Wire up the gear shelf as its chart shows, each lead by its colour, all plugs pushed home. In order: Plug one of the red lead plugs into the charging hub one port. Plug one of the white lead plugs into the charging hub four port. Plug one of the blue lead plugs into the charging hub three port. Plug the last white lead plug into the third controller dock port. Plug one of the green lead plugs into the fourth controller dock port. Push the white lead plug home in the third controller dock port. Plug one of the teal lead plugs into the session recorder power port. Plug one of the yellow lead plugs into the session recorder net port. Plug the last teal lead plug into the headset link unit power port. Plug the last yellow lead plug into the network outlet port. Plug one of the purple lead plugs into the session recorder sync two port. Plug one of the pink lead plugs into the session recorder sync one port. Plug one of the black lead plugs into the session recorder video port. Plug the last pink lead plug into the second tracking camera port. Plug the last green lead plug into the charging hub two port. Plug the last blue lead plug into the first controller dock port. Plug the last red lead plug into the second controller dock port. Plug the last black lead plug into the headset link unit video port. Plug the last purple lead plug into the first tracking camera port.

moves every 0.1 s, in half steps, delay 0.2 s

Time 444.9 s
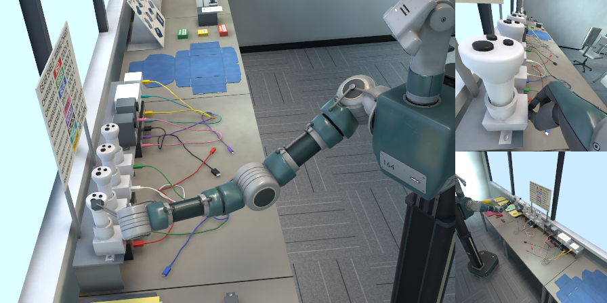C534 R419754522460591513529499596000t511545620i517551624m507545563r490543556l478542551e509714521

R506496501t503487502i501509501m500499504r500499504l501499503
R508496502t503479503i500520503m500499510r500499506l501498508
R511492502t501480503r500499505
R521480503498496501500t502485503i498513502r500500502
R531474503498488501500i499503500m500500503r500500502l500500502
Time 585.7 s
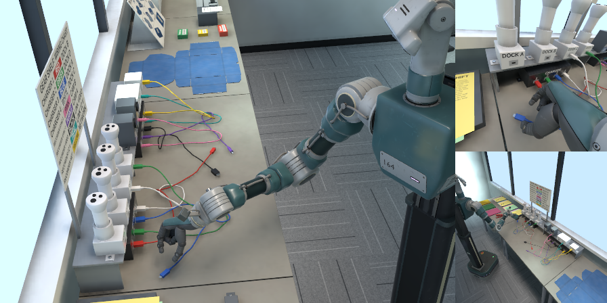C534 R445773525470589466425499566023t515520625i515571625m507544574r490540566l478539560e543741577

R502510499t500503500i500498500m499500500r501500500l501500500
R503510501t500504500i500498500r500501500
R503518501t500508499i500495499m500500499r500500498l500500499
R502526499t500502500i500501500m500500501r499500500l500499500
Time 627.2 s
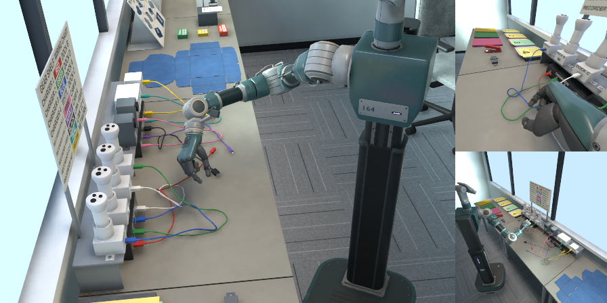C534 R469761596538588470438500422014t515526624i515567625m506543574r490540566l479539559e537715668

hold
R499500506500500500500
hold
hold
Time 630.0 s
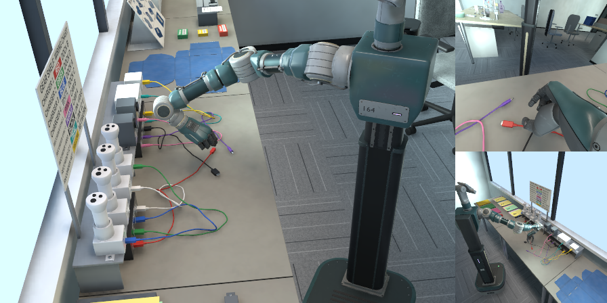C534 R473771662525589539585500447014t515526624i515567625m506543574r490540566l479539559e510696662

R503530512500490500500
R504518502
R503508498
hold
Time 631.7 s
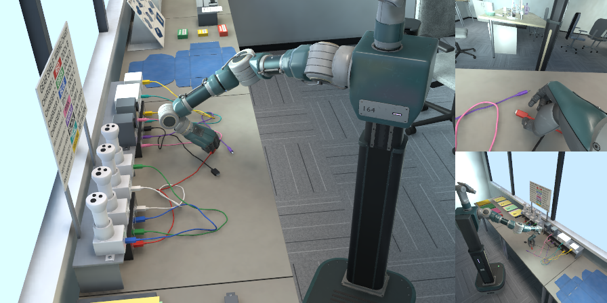C534 R474781670517590541593500462014t515526624i515567625m506543574r490540566l479539559e510698661

R505522504500500500500
R503516501
R502508499
hold
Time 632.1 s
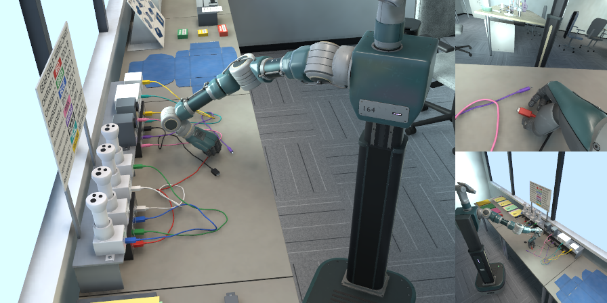C534 R474786671517590540592500461014t515526624i515567625m506543574r490540566l479539559e510702659

hold
R503502498t499502500i499499500
R502500496t499504500i500496500
hold
Rt499505500i500496500
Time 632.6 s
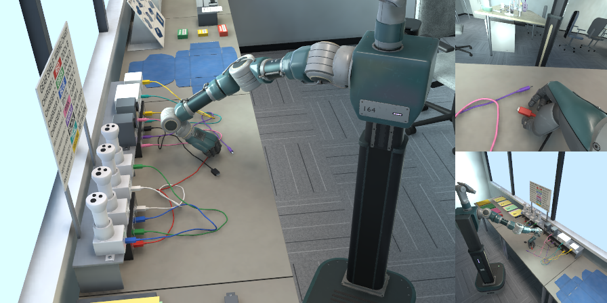C534 R474787671517590540592500461014t516527624i515567625m506543574r490540566l479539559e510702658

Rt499504500i500495500
Rt499504500i500495500
Rt499505500i500495500
Rt499505500i500494500
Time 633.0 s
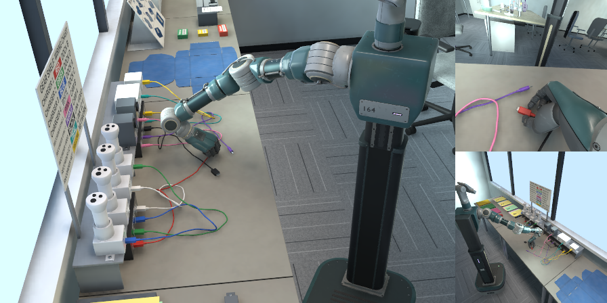C534 R474786671517590540592500461008t516531625i516563626m506543574r490540566l479539559e510702658

Rt499505500i501494500
Rt499503499i500498499
Rt499509497i501492497m500500499r500500499
Rt500516494i502485494m501500497r500500497l501501498
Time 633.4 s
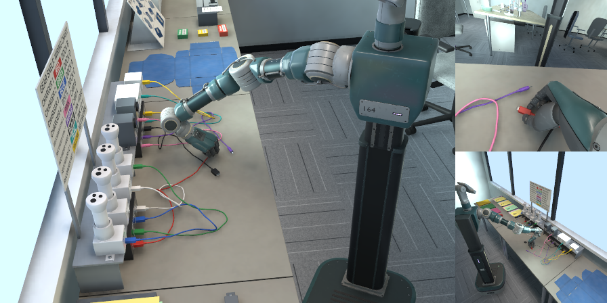C534 R474786670517590540592500461003t516533625i516559626m506543574r490540566l479539559e510702658

Rt500520492i503481492
R504498499m500500497r500500497l501501497
R504492499t501519494m500500497r500500497
R503484498t501516495i503484494m500500497r500500497l500500498
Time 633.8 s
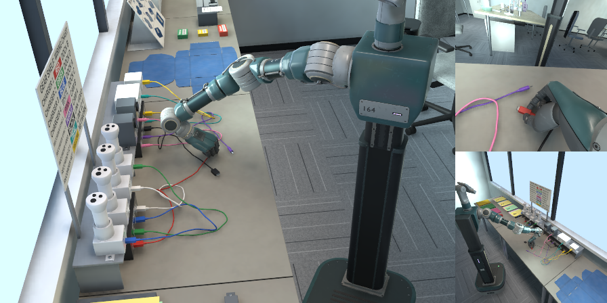C534 R474787671517590540592500461001t516534624i516558625m507543572r490540564l479540557e510702658

R503474498t501510497i502490496m500500497r500500497l500500498e494482506
R503458498t501508497i502492497m500500497r500500497l500500498
R503444498m500500497l500501498
R503450498t501509498m500500497r500501497l500501498
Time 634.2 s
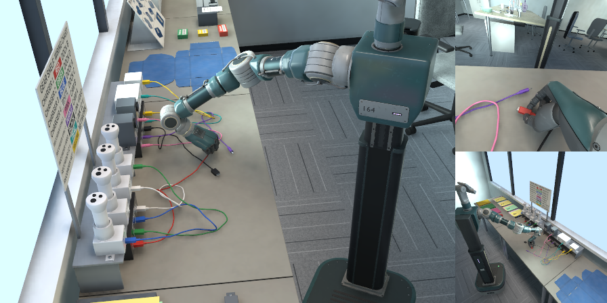C534 R474783671517590540592500461002t516534624i516558625m506544568r490540560l479540555e510700660

R503468498m500500497l500501498
R502484499
Rm500501498r499501499l500501499
hold
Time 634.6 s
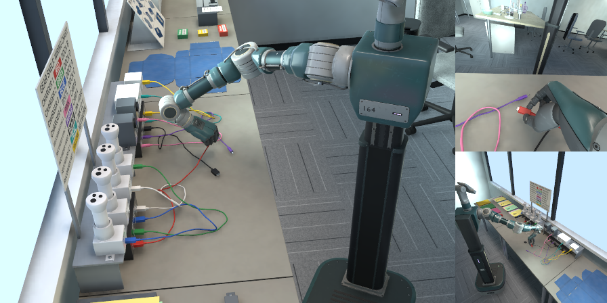C534 R474774671517590540592500461002t516534625i517558625m507544564r490541557l478541552e512694664

Rr500501499
R501496494502502499500
R499478484500512500500
R496462472500526500500
R495462460500542500500
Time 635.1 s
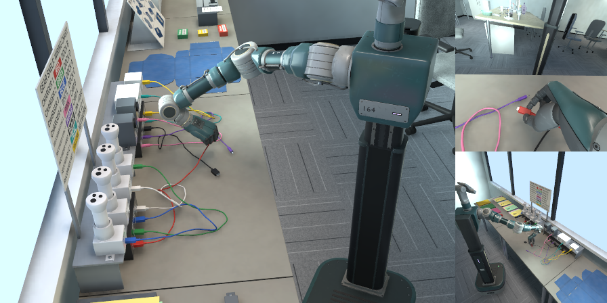C534 R474773670518590540591500459003t516534625i517558625m507545563r490542556l478542551e512694664

R490472449500552500500
R488480443500558500500t502509497r499501500
R488486443500560500500e500516493
R491490443500560500500t502510497i500490497e506516498
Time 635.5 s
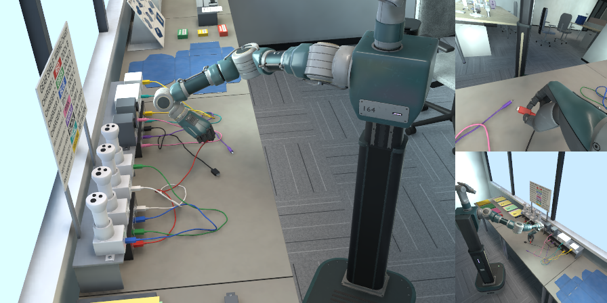C534 R472766661529590532574500432003t516534625i517558625m507545563r490542556l478542551e512694664

R491490443500558500500
R491492443500558500500t502512496i501488496
R491494443501560502500t501510497i501490497
R491494446501560502500
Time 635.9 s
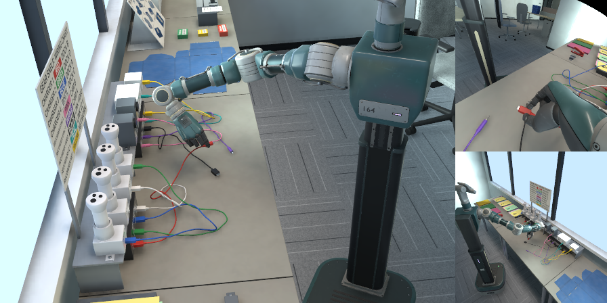C534 R470764648540590517538500407003t517534624i516558626m507545563r490543556l478542551e514698665

R491492446498560501500t501511496i502488496
R491492443498560501500t501513496i502486495
R491492443500560500500t501515495i503484494e550544503
R489492445500560500500t501516494i503483493
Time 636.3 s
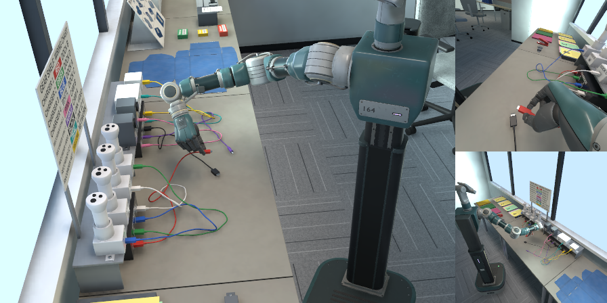C534 R467763636543590498494501400002t517535624i516559626m507545563r490543556l478542551e523704667

R489494445500560500500t501511497i502488496r500500499l500500499
R492494445500560500500t501513496i502487495
R492494445500560500500t501515495i503485494
R489492445498560501500t501517494i503483493
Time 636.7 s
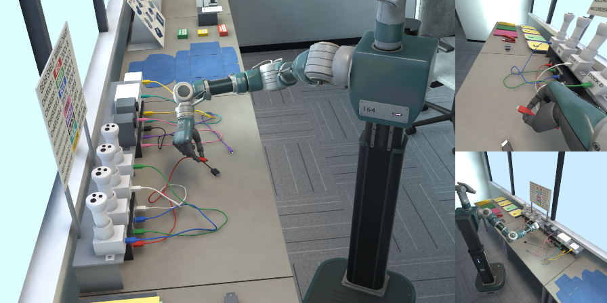C534 R465762623538590481452501412002t517534624i516558625m507545563r490543556l478542551e534712669

R490492442498560501500t501515495i503485495
R491494443500560500500t500509497i501491497r500501500e539536483
R489494445500560500500t500508498i501492498e534544475
R488492443500560500500t500509498i501490497e523542473
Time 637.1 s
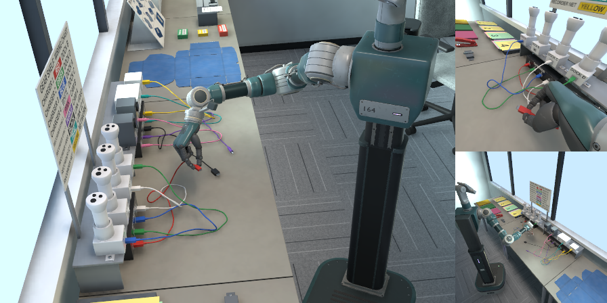C534 R462760611526590466419501441002t517534624i517558626m507545563r490543556l478542550e545717669

R487494441500560500500t500511497i501488496e515542468
R486494442500560500500t501513496i502486495e508552451
R486494442500560500500t501515495i503485494e502564434
R486494442501560502500t501517494i503483493
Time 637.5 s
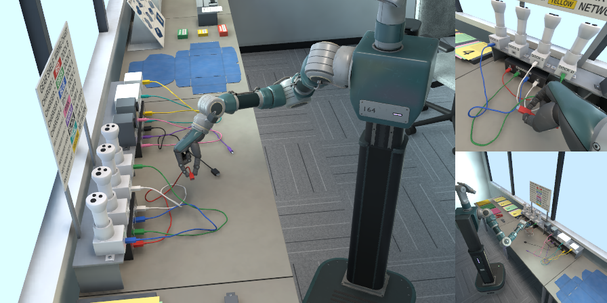C534 R459759599509590458402501481002t517534625i516558626m507545563r490543556l478542550e551726664

R484494443501560502500t501519493i503481492
R482492445501562502500i503482493
R481494446500562500500
R479494444500560500500
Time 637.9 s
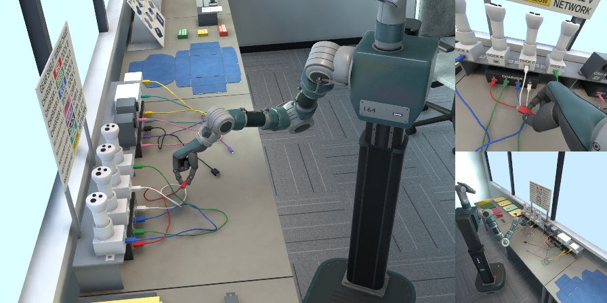C534 R455758587490590458403500525002t517534624i516558625m507545563r490543556l478542550e550740647

R478496445500560500500
R478494445501560502500e457518385
R478494445503560501500e452506385
R475494445503560501500t503515495i501483493e451496384
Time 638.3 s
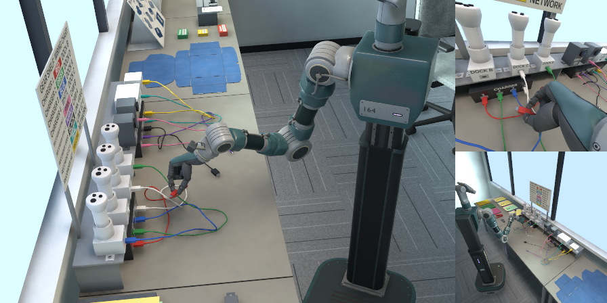C534 R449757575472590467424501565001t516535624i518558626m507545563r490543556l478542550e544750621

R472494444500558500500t503509497i500489496
R469494446500558500500t503508498i499491497
R466496448501558502500e457462377
R463496452501552502500e463454380
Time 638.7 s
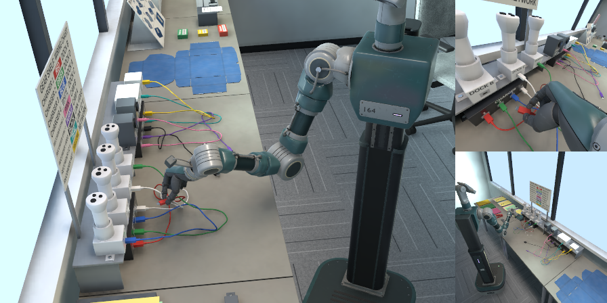C534 R443756563461590482459500591002t517534624i517558626m507545563r490543556l478542550e534749596

R465496458500542500500t501509497
R468498471500528500500
R470500484500518500500
R479500494
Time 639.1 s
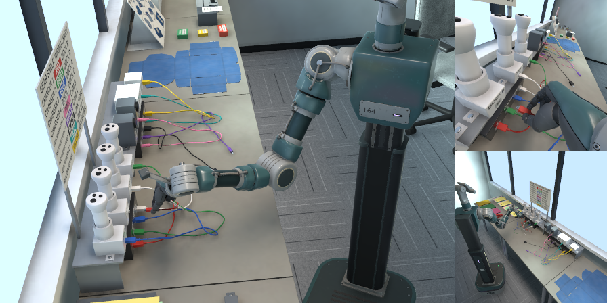C534 R434755553457590498493499600003t518534624i516558626m507545563r490543556l478542550e526740572

R489498498498504501500
hold
hold
hold
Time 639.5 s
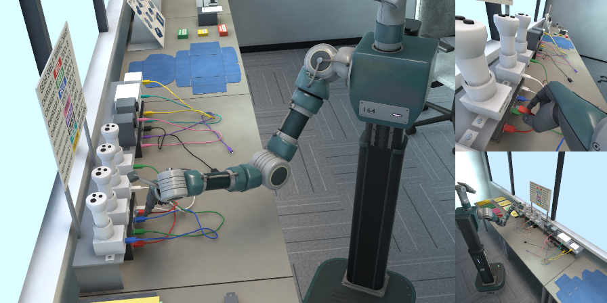C534 R430756552456590501500499600003t517534624i516558626m507545563r490543556l478542550e521735567

hold
hold
R502500503
Rt500509498l501500501
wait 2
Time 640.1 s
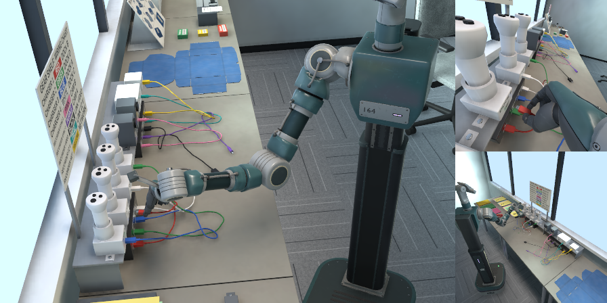C534 R430756552456590500499499600003t517534624i516558626m507545563r490543556l478542550e521735567

hold
hold
hold
R489498495501504502500
R478498488501508502500
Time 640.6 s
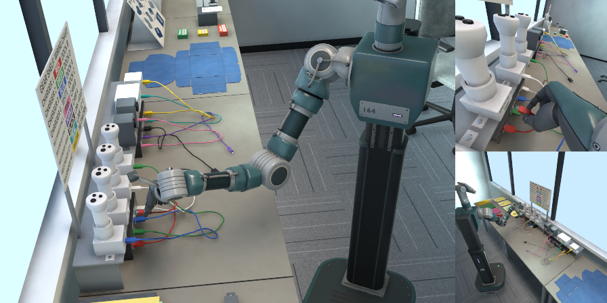C534 R430756552456590500499499600003t517534625i516558626m507545563r490543556l478542551e521735567

R479496490500508500500
R488496496500506500500
R496496501
hold
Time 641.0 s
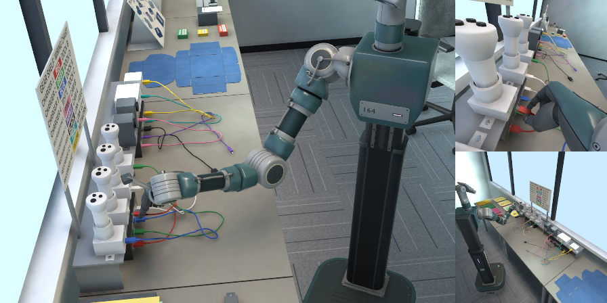C534 R426756551456590503504499600003t517534625i516558626m507545563r490543556l478542551e517731564

hold
hold
R501498502
R499496503
R499496503
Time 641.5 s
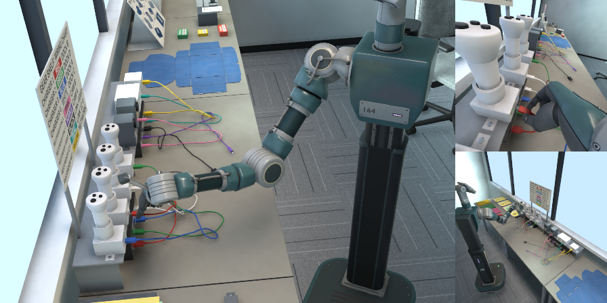C534 R425756551456590503505499600003t517534625i516558626m507545563r490543556l478542551e516730564

R498496501
R496498501
R494498502
R492498503i502490496
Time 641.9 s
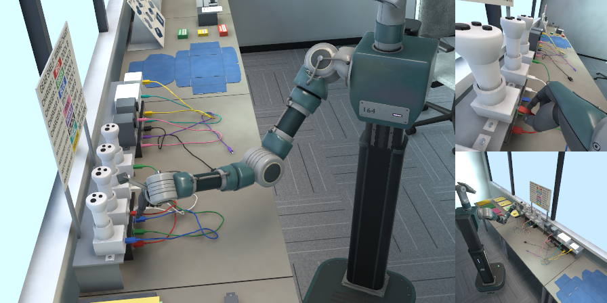C534 R424755551456590503505499600003t516534625i516558626m507545563r490543556l478542551e516729564

R492498503498500501500t502511497i502488496
R494498502t503513496i503486495
Rt504515495i503484494
Rt504517494i503482493
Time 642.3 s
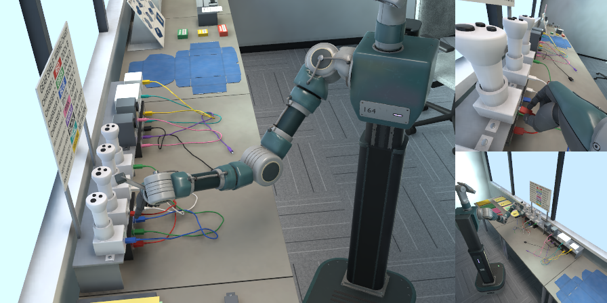C534 R423756551456590503505499600002t515534625i516558625m507545563r490543556l478542551e514728564

Rt505518494i503480492
hold
hold
R496498501501502502500t506525489i504473487
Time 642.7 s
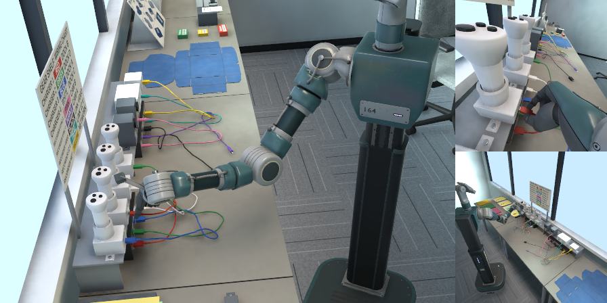C534 R423756551456590503505499600002t514535624i516558626m507545563r490543556l478542551e514728564

R491498501501504502500t507528487i505470484
R491496501499504503500t507529487i505469484
R492496503498504501500
R492496503498504501500i506470485
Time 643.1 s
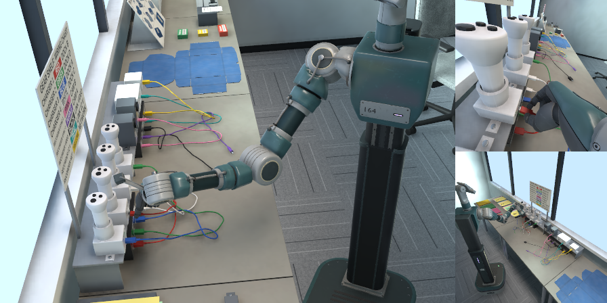C534 R423756551457590504507499600001t514536624i516558625m507545563r490543556l478542551e514727563

R489496502499504503500t509529487i506469485
hold
hold
hold
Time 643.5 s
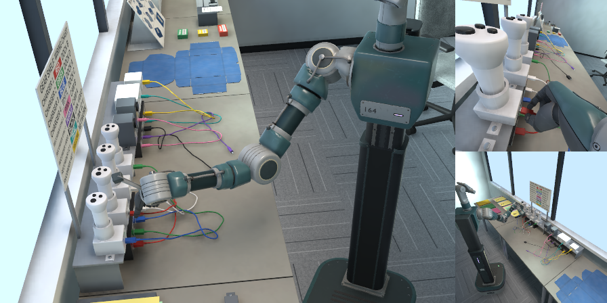C534 R422755551457590505510499600000t512536624i516558625m507545563r490543556l478542551e512726562

Rt511530486i507467483
R491496501
hold
R488496501t512530485i507467482
hold
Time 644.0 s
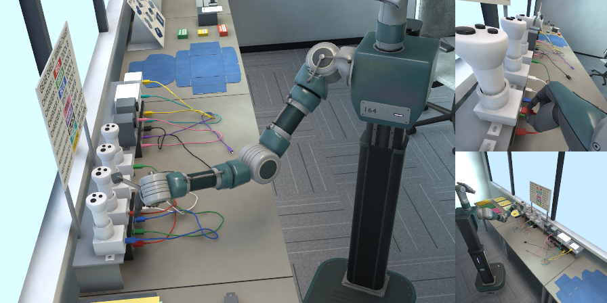C534 R422755551457590505510499599000t512536624i516559626m507545563r490543556l478542551e512725562

R491498501
hold
hold
R494498502t511531485i508466481
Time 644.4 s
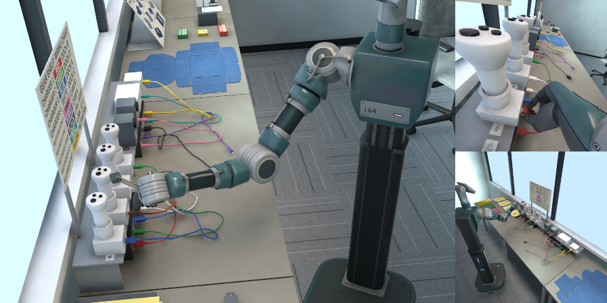C534 R421755551456590505510499599000t514537623i516559626m507545563r490543556l478542551e512725562

Rt511532484i508465480
R492498503
R489498502
hold
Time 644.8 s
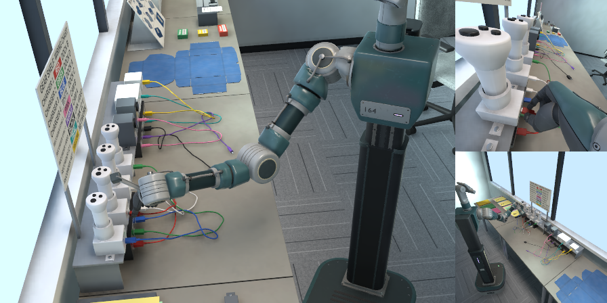C534 R421755551456590505510499599000t515536624i516558626m507545563r490543556l478542551e512725562

hold
R492498503
hold
R492496503
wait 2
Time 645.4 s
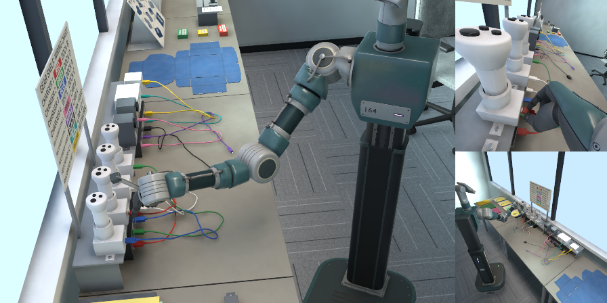C534 R421755551457590505510499599000t515536624i516558626m507545563r490543556l478542551e511725562

hold
R492496506
hold
R492496506
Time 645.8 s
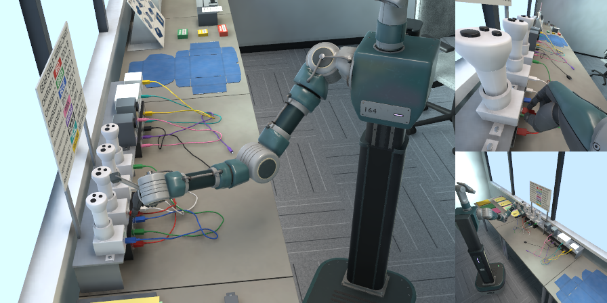C534 R421755551457590505510499599000t515536624i516558626m507545563r490543556l478542551e511725562

hold
Rt512533484
hold
Rt502529485i506470483
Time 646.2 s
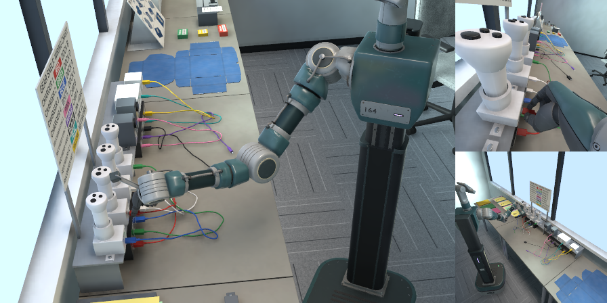C534 R421755551456590505510499600000t517539623i516556625m507545563r490543556l478542551e511725562

hold
Rt499528485
R504496502t500528485i506472483
R504494499t495497502i499503502m500499511r500497510l501497509
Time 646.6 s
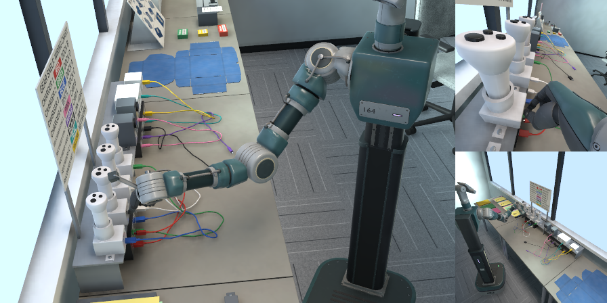C534 R419755551456590505510500599000t520543622i517551624m507545563r490543556l478542551e511724562

Rt495499502i500501502
R504496499t495500502i500499501l500498507
Rt499509497i502490496r500500502l500500501
R504496502t501519492i503480491m500500498r500500498l500500498
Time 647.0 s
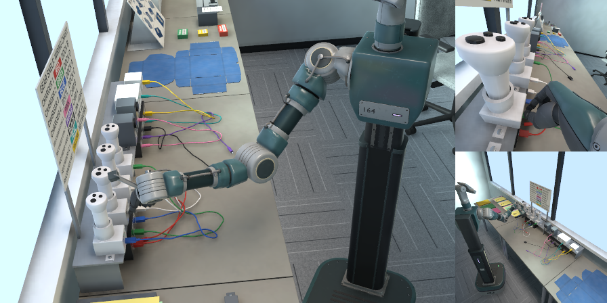C534 R419754551456590505510499599000t516541624i516554626m507543573r490540565l479539559e511724562

R517478508t501513494i502487494m500500499r500500499
R534454516500498500500t499498499i499501499l501500500
R550458532501486504500t499485500i498514500m500500502r500500502e550550514
R558480548501470512500t499484501i498516501l500500502e575578541
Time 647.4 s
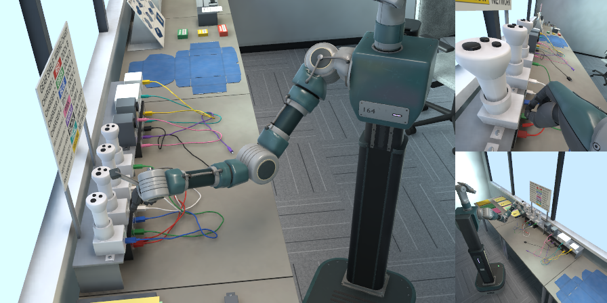C534 R422751552456590505510499600000t516542624i517552625m507544572r490540564l478539558e512725563

R557496556501474512500i499514501
R548498554502488506500i499506500
R529500536
R512500514
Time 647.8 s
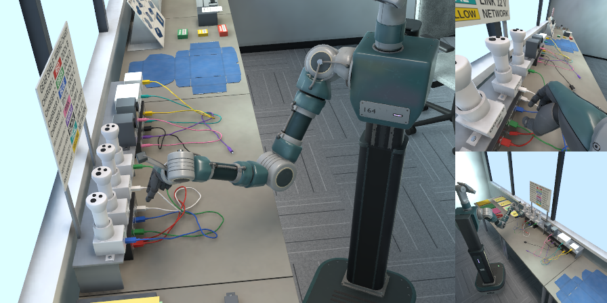C534 R433747562450587497494500600014t515527624i515567626m507544574r490540566l478539560e525739570

hold
hold
R503510493499496498500t500502500
R502526484499492496500t500506500i500496501
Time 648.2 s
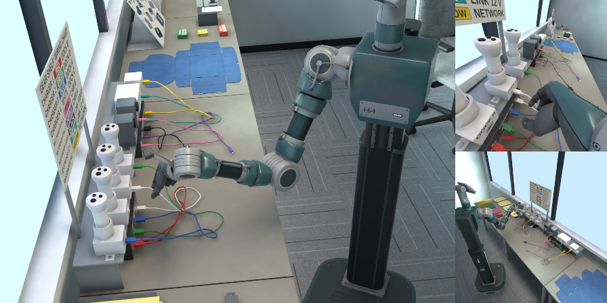C534 R435747565450587497493499600015t515525625i515568625m507544574r490540566l478539560e528742574

R500544478501490494500t500506500
R498556475500490493500t500505500i500495500
R499564477500490493500t500505499i500494499l501500499
R501566480501490494500t500502500i500498500l501500500
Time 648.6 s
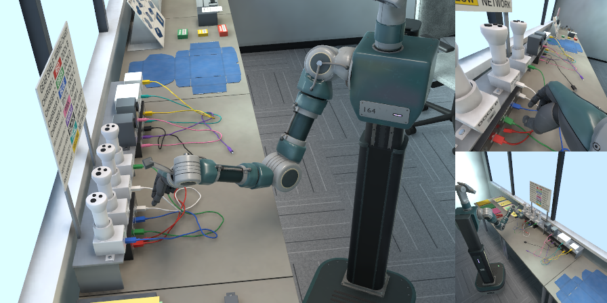C534 R435754561453588495488499599009t515531625i515565626m507544574r490540566l478539560e529742573

R502566484502492496500i500499500
R501560487501494497500
R502548492499496498500
R502534496499496498500
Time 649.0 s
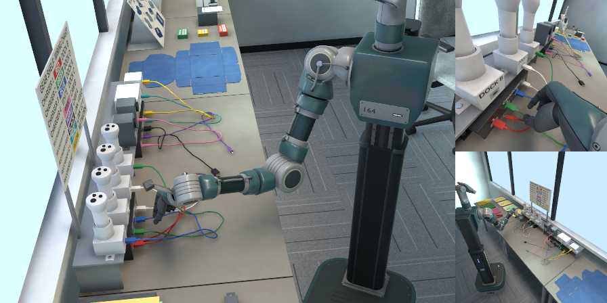C534 R434769557458590493482499598004t515533625i515561626m507544574r490540566l479539560e531743574

R502520499
R503510501
hold
hold
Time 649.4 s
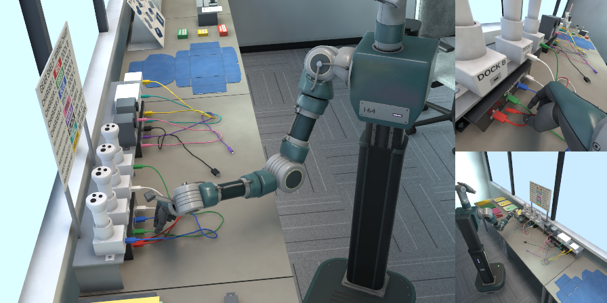C534 R434776556459591492479499598004t515533625i515561626m507544574r490540566l479539560e532744574

hold
hold
hold
R501498502
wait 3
R494502494
R486510490
R485514488
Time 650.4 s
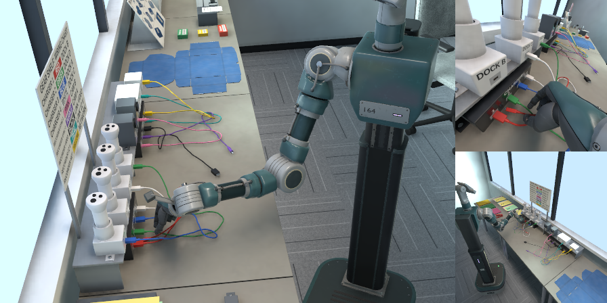C534 R434776556459591492479500598004t515533625i515561626m507544574r490540566l479539560e532744574

R490516492
R494518499
R497516502
R499514506
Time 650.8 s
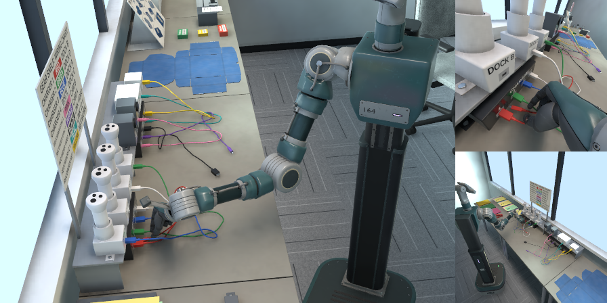C534 R431779553459591492479499598004t515533625i515561626m507544574r490540566l479539560e529742573

R502512506
R503512508
R503512508
hold
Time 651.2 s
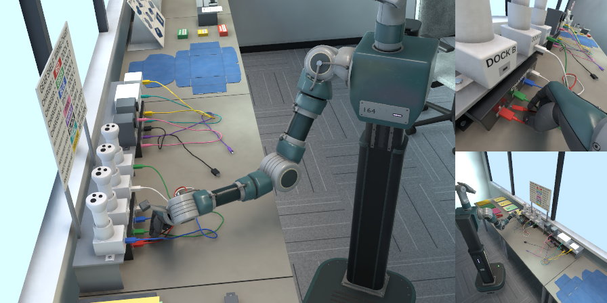C534 R430783554459591492479499598004t515533625i515561626m507544574r490540566l479539560e529742573

hold
R503502501i500501500
hold
hold
